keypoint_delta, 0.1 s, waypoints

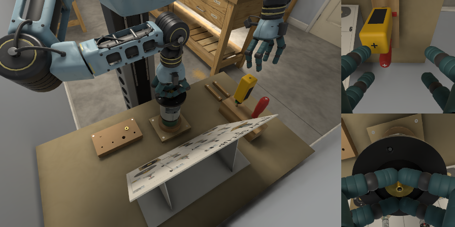R 7 427 402, 0 100 0, 96 0 28, 0, tips 19 -7 108, 19 7 108, -19 8 108, -19 -6 108. L 317 347 481, 15 95 -26, 86 0 50, 61, tips 18 38 131, 19 -39 131, -19 -38 131, -19 39 131. Base. Camera 1442, 2 80 60, 100 -2 0

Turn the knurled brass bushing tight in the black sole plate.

R500500499504501494496501508t500501499i500498499m500499499r500501499 L500500500497501497505501503t500500500i500500500m500500500r500500500 B500500500
